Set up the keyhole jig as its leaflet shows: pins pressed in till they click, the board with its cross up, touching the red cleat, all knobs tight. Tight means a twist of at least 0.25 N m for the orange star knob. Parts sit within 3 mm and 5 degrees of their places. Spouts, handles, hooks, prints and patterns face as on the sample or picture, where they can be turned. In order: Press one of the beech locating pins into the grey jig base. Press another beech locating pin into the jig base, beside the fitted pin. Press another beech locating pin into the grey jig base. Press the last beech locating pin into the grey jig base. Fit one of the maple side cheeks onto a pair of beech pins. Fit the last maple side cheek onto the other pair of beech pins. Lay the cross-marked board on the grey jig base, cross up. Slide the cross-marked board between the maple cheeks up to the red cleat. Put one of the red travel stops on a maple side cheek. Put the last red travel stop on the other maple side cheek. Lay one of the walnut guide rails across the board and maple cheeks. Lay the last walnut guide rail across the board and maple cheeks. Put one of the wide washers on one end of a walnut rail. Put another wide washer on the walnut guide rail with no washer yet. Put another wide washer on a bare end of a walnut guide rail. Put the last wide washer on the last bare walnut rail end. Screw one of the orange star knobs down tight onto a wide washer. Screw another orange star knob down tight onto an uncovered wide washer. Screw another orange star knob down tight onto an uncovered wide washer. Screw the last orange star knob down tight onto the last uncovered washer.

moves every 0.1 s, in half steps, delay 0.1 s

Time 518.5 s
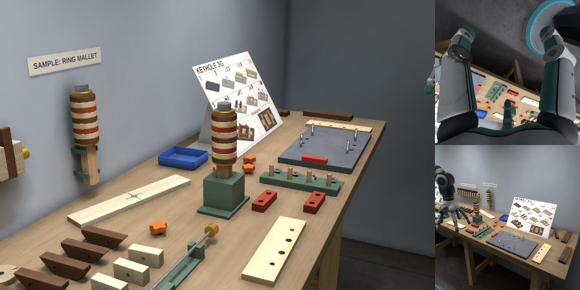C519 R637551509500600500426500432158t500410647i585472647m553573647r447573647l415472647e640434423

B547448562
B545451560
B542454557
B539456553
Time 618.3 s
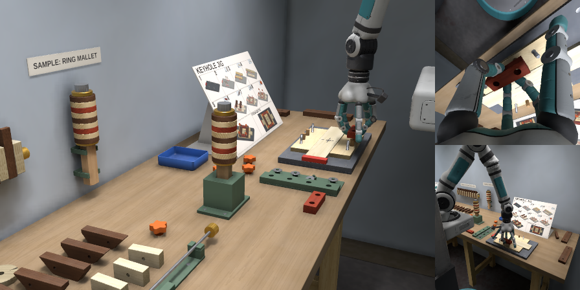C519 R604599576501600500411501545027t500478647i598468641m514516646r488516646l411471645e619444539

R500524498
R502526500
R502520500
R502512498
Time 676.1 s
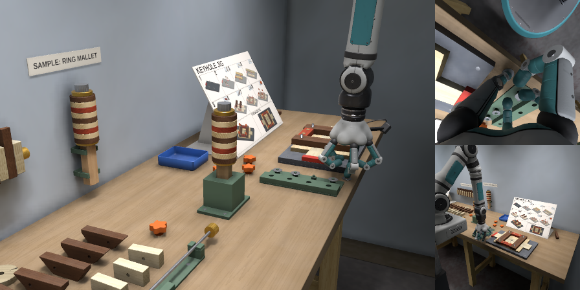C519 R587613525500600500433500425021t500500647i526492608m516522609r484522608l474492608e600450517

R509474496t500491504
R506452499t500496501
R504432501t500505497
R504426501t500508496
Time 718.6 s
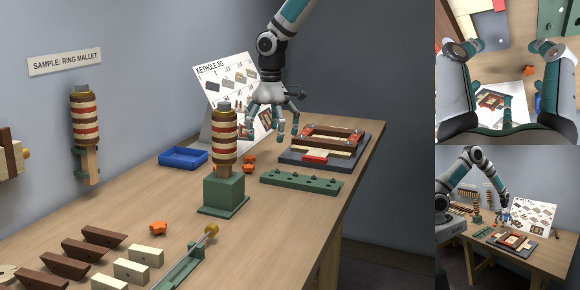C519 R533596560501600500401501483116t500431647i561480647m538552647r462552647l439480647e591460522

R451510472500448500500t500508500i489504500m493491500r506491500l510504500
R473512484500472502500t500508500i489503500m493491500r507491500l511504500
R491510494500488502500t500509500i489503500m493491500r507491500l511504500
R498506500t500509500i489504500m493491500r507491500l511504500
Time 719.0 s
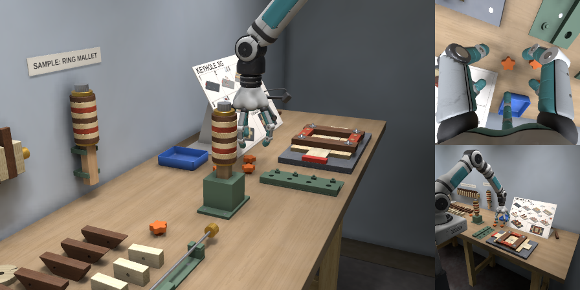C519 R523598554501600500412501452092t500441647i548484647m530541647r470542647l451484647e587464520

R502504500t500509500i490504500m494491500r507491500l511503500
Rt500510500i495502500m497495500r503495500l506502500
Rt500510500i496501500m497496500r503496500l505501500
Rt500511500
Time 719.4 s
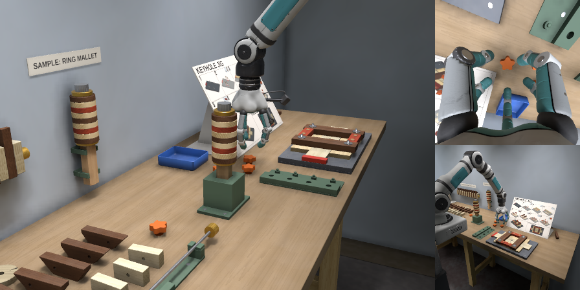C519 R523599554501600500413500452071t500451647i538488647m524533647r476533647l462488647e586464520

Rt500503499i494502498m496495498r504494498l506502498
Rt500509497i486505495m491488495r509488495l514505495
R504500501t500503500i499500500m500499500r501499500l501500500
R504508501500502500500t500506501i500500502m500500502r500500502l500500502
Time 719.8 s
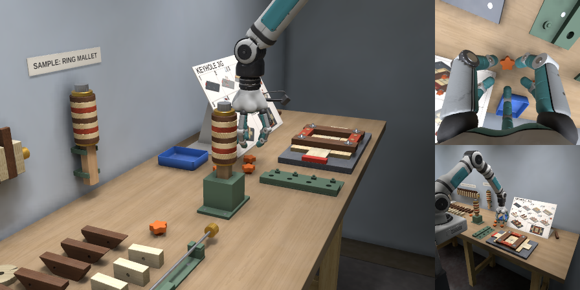C519 R523599554500600500412500452054t500460646i531490645m519527645r481526645l469490645e586464520

R504520499500506500500t500502501i501499502m501501502r499501502l499500502
R504534499500506502500t500504500
R504544501500506502500t500504499i495502498m497495498r503495498l505502498
R504544501t500510497i487504495m492489495r509488495l513504495
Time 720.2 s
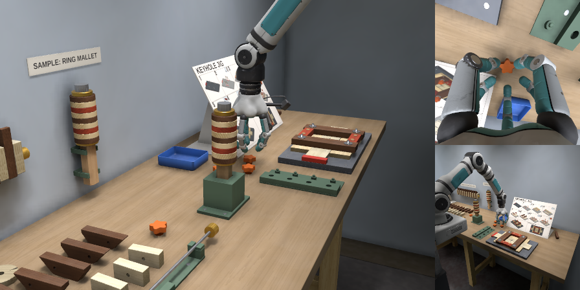C519 R523605554500600500411500455049t500467646i530490646m519526646r481526646l470490646e584468521

R502534500500502500500t500501501i500500501m500500501r500500501l499500501
R502520500t500503499i497501499m498497499r502497499l503501499
R502508500t500497502i506498503m504506503r496506503l494498503
R502502500t500498501
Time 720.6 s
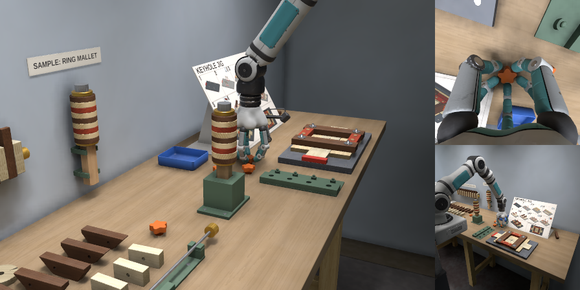C519 R523611554500600500410500456038t500472645i525492645m515521645r485521645l475492645e582472522

hold
Rr499502500
Ri501500500
Rt500502500i498501500m499498500r502498500l502501500
Rt500506500i495502500m496495500r504495500l506502500
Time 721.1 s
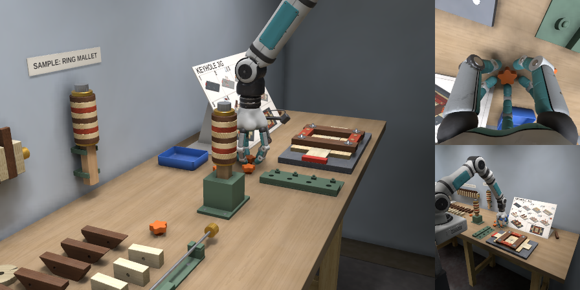C519 R523612554500600500410500456045t500470647i529491647m518525647r482525647l471491647e582472522

R502500500t500509500i491503500m494492500r505492500l509503500
Rt500510500i490503500m493491500r506491500l510503500
Rt500506500m496495500l506502500
Rt500506499i494502499m496495499r503495499l506502499
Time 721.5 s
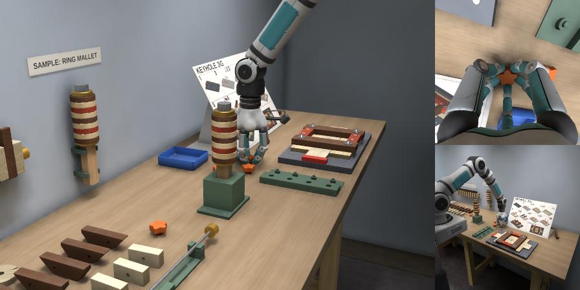C519 R523612554500600500410500456026t500479647i520493647m512517647r488517647l480494647e582472522

Rt500505498i494502497m496494497r504495497l507502497
Rt500512493i483505490m489485490r511486490l518505490
Rt500519488i474508482m483477481r517477482l527508481
R504494501500498500500t500521487i472509480m482475479r518476479l529509479
R509486504500494500500t500520488r517476480
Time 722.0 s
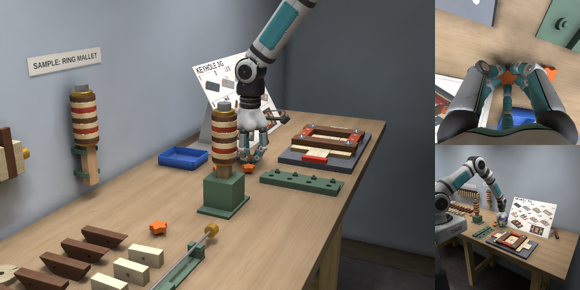C519 R523612554500600500410500456021t500482646i518494646m511515646r489515646l482495646e582472522

R526474511500482500500m483476480
R544466523500466500500r517477481l528509481
R568458536500446500500
R587454546500430500500
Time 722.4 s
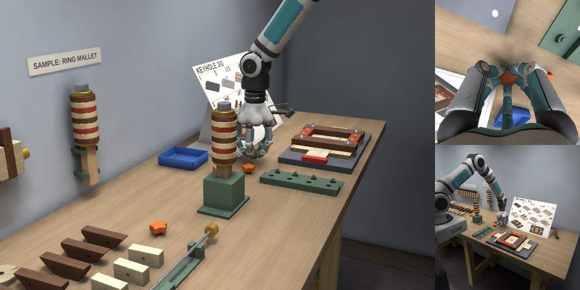C519 R530606558500600500420500440021t500482646i518494646m511515646r489515646l483495646e588465524

R598452552500422500500
R599452555500420500500
R598454552500420500500
R592458549500424498500
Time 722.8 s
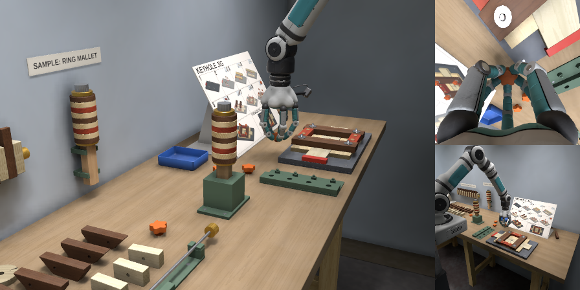C519 R550596569499600500465500406021t500482646i518494646m511515646r489515646l483495646e602454527

R576468540500436498500
R555482530500454500500
R531498517500474500500
R513508507500488498500
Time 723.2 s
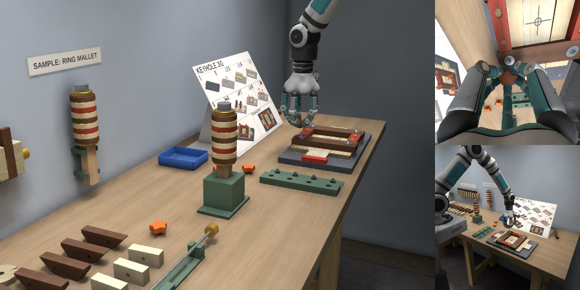C519 R564591577499600500506500400021t500482646i518494646m511515646r489515646l483495646e609450529

R504512501
R500512498
R502508498
R502506498
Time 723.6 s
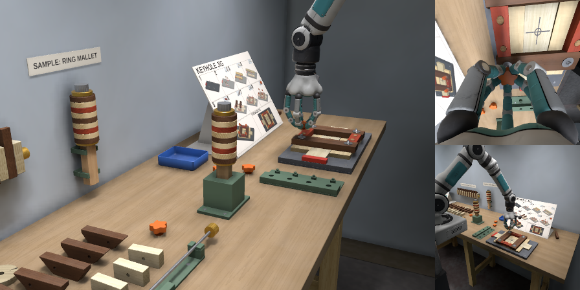C519 R565594577500600500509500400021t500482646i518494646m511515646r489515646l483495646e608452530

hold
hold
hold
R502502500
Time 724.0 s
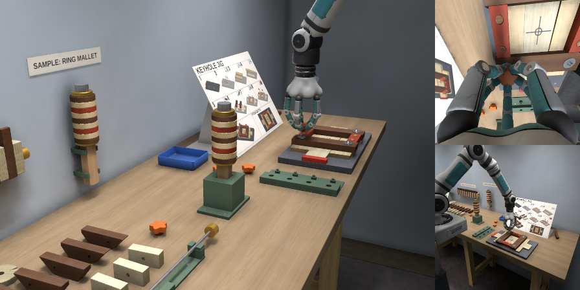C519 R565595577500600500509500400021t500482646i518494646m511515646r489515646l483495646e608452531

R502506500502500502500
R502510500
R502512500500504500500
R502512500500524500500
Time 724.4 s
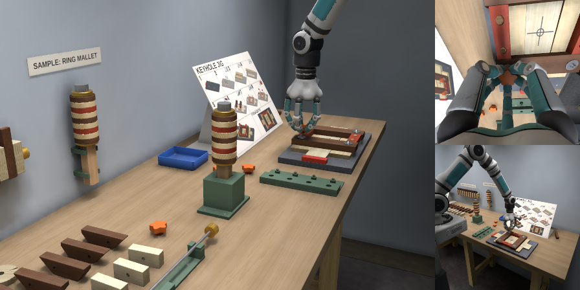C519 R565596577500600500508500400021t500482646i518494646m511515646r489515646l483495646e608453531

R500510498500550500500
R502504498500576500500
R502500498500592500500
R502500498500586500500
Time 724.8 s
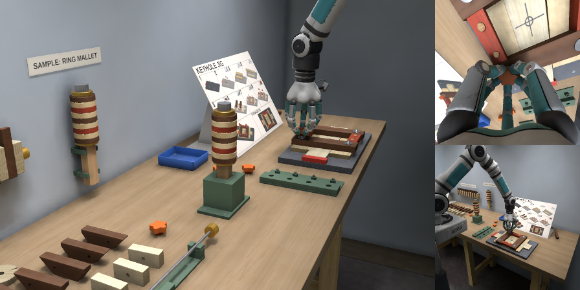C519 R565598577500600500458500409021t500482646i518494646m511515646r489515646l483495646e607454532

R502500498500566500500
R502500498500538500500m482477481r516476481l528508481
R502500498500514500500
hold
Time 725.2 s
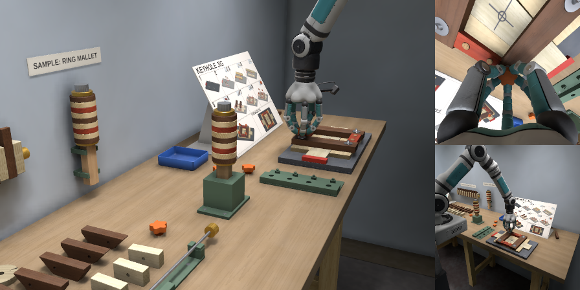C519 R565598577500600500432500427021t500482646i518494646m511515646r489515646l483495646e607454532

hold
R504500499t500511494i484505491m490486491r510486491l517505491
R506500499t500501499i498501499m499499499r501498499l502501499
Rt500499500i501500500m501500500r500501500l499500500
R510502500m501500500
R514502501t500499500r500500499
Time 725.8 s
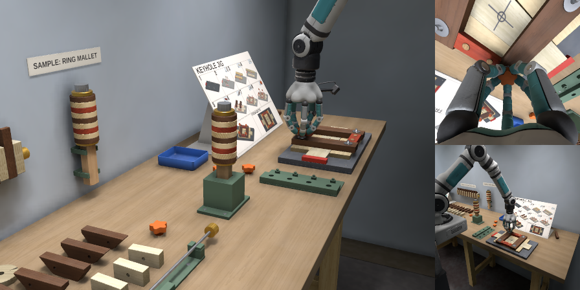C519 R565598577500600500432500427025t500480646i519494646m512517647r488517647l480495647e607454532

R520502502i501499499m501500499l500499499
R524504503t500495500i504498500m503502499r499501499l498497499
R528504504t500492500i508497501m507504499r497504499l493493499
R530506502t500489500i511496501m510506499r495505498l490492499
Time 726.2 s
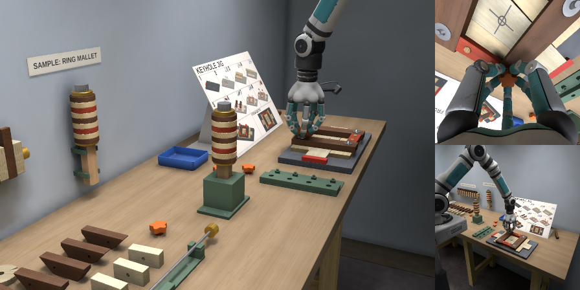C519 R567598578499600501432500427033t500479646i520494646m510522647r485522648l477496647e608454532

R527504506t500488500i512496500m512507498r495505497l488492498
R521504517t500488500i512496500m509509500r497504497l489496500
R518504530t500489500i512496500m506508501r497503497l490498501
R526502534t500491500i510497500m504507501r496501497l492499501
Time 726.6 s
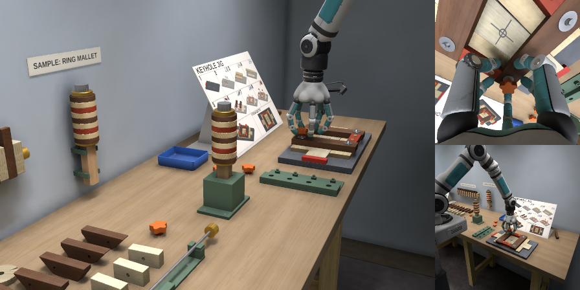C519 R571599580499600500432500427067t500462646i535489646m524531646r474540646l463487646e610454535

R537500530r498498498
R545498511i503499500r500495499
R547498489m500501500r503494500
R537498467r505494500
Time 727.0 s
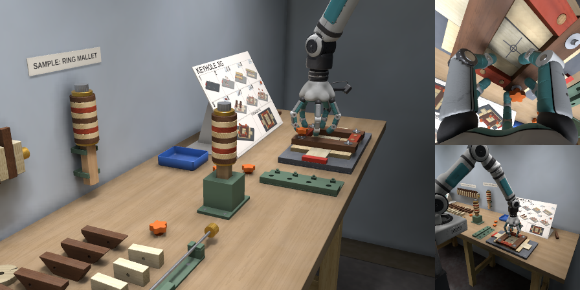C519 R579599585500600500432500427078t500455646i542486646m527536647r467540645l457486646e614453536

R522500453r507495500
R496502448r508498501
R475502454r506503502
R460504474r503509503
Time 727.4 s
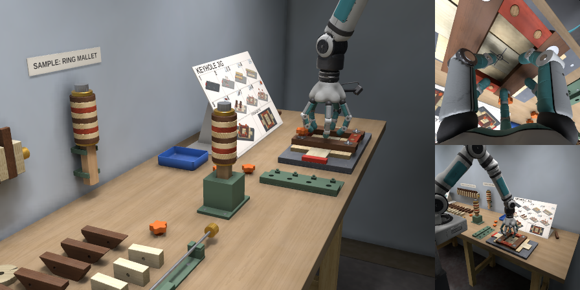C519 R582599578499600500431500428069t500455646i542486646m526536647r472526643l457486646e615450533

R454504495r499512504
R460504514r497512503
R472500529r495509502
R487498536r495507501
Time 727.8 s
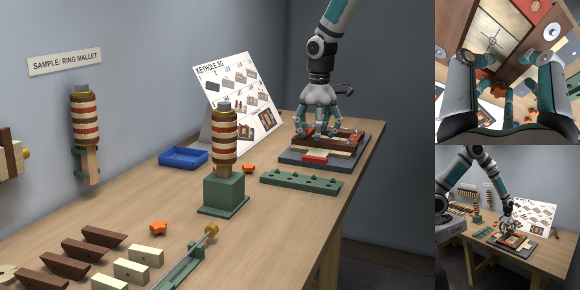C519 R574599575500600500432500427071t500455646i542486646m526536647r480536646l457486646e610452532

R498498538r495504501
R513498537r494499501
R528498532r496495500
R542498517r498490500
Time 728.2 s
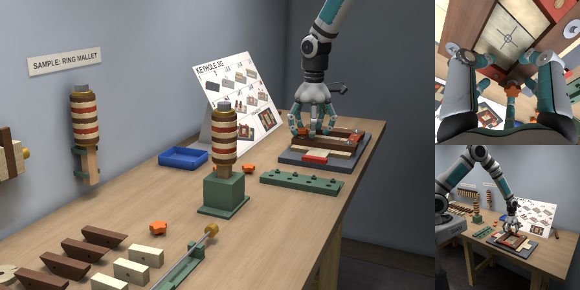C519 R573599583500600500432500427082t500455646i542486646m526536647r473550648l457486646e611454536

R547500497r502487499
R542500472r504485498
R528500455r506489498
R503500447r506493498
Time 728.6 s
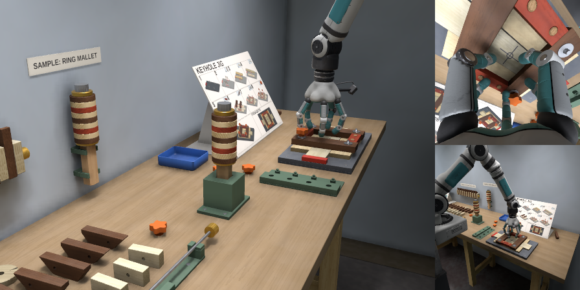C519 R582599582499600500431500428075t500455646i542486646m526536647r466532646l457486646e615451535

R479502453r506500500
R461502470r504505501
R455502491r500511503
R459504512r497514503
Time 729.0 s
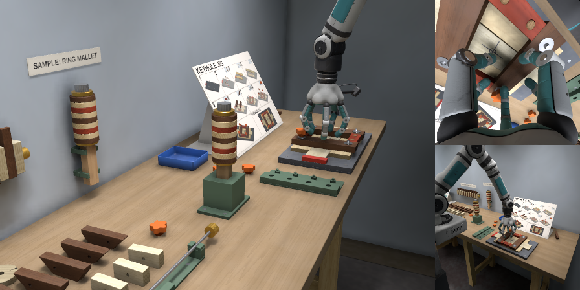C519 R578599574499600500431500427066t500455646i542486646m526536647r479525643l457486646e612451532

R468502526r493513503
R480500537r492510503
R494498540r493506502
R510498539r493501501
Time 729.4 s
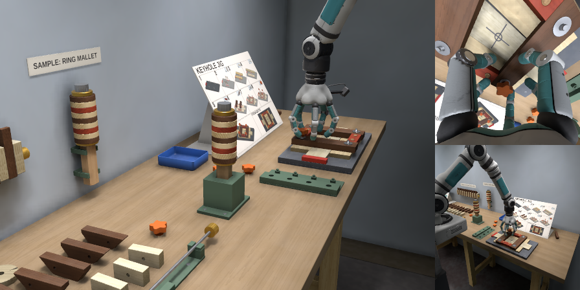C519 R572600579500600500432500427077t500455646i542486646m526536647r478544647l457486646e610454535

R524498533r495496500
R539498520r497492500
R547498501r501488499
R543498478r503486499
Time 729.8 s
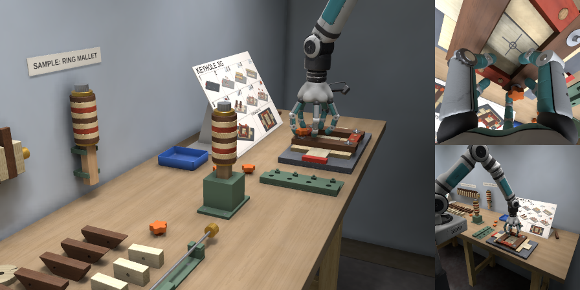C519 R577600585500600500432500427082t500455646i542486646m526536647r466546648l457486646e613454537

R531500459r508487498
R508500449r507491498
R486502448r508498499
R466502465r505505501
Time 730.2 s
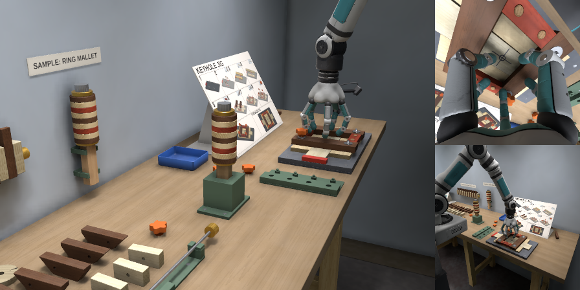C519 R582599579499600500431500428071t500455646i542486646m526536647r468526645l457486646e615451534

R456504485r502511503
R456504507r497514504
R465504523r494515504
R476500536r491512503
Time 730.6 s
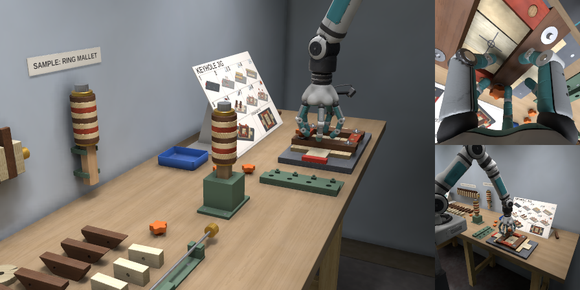C519 R574600575500600500432500427069t500455646i542486646m526536647r482533645l457486646e610453533

R490498541r493508501
R506498540r493503501
R521498535r495498500
R536498522r497493500
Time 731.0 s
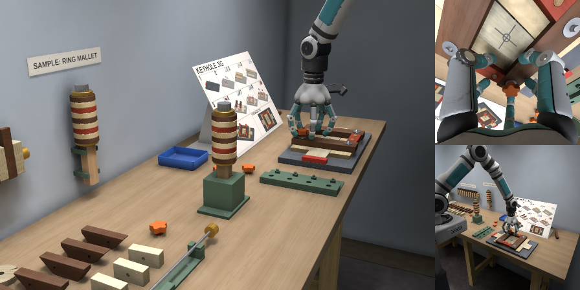C519 R573600583500600500432500427081t500455646i542486646m526536647r474549647l457486646e611455536

R545498507r500489499
R546498485r502486499
R536500464r507487498
R514500450r508490498
